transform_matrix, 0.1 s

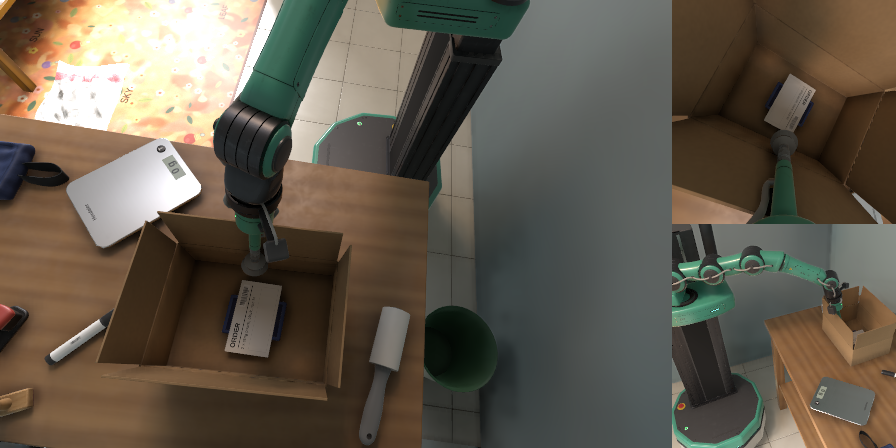R 319 635 102, 10 23 -97, 85 48 20, 40. Camera 214 793 673, -5 -40 -92, -100 -6 8
matrix: -0.514 0.852 0.097 0.319 0.845 0.484 0.226 0.635 0.146 0.198 -0.969 0.102; gripper: 0.040

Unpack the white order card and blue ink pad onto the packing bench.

matrix: -0.513 0.854 0.086 0.319 0.850 0.491 0.190 0.619 0.120 0.171 -0.978 0.102
